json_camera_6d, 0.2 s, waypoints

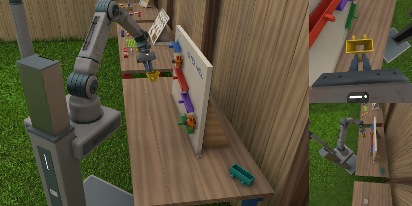R -27 -180 1669, 24 97 4, -87 23 -42, 13. Base. Camera 967, 2 -86 -52
{"arm": {"position": [-0.027, -0.180, 1.669], "rotation": [0.420, -0.070, -0.905, -0.875, 0.233, -0.425], "gripper": 0.013}, "base": [0.000, 0.000, 0.000]}

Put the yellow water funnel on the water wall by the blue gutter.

{"arm": {"position": [-0.057, -0.319, 1.635], "rotation": [0.752, -0.267, -0.603, -0.453, 0.455, -0.767], "gripper": 0.000}, "base": [0.000, 0.000, 0.000]}
